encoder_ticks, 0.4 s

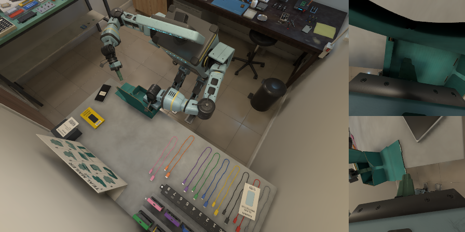R joints 129 85 -104 121 -67 48 -152, 454 -300 883, 29 61 -74, 4 -78 -63, 0. L joints 120 25 -88 103 -97 80 -98, 505 33 866, 12 -17 -98, 4 -98 18, 0. Torso joints 341. Base. Camera 840 504 1883, -34 -27 -90, -61 79 -1
3510,3020,864,3426,1283,2597,320,0,3411,2327,1041,3222,950,2960,935,0,341,0,0,2048

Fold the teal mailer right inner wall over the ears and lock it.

3492,3013,857,3422,1274,2577,315,0,3406,2325,1035,3219,945,2957,935,0,340,0,0,2048
